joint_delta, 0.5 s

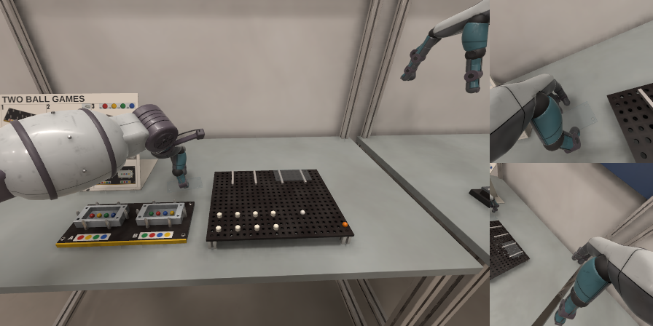R joints 55 89 19 94 89 -90 4, 602 -676 1138, 0 0 -100, 100 0 0, 119, tips 21 -14 152, 30 130 154, 6 130 155. L joints 124 20 -91 84 60 -65 66, 892 -95 825, -4 -11 -99, -99 12 3, 37, tips 22 -19 143, 22 -98 146, 9 -54 93. Torso joints 275. Base. Head -23 31. Camera 262 -35 1246, 79 -34 -52, -39 -92 0

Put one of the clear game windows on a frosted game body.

R499502499499502502500500t500500500 L494498487498491513510497t500497499i501504497m500500499 B500500500
